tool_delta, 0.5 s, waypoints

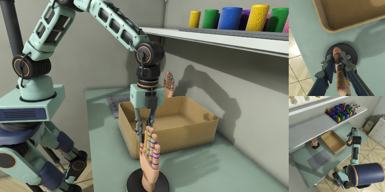R 18 352 483, -1 100 0, 94 1 33, 18. Base. Camera 531, 2 39 92, 100 -6 0

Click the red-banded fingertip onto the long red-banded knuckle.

R500500520500500499482 B500500500
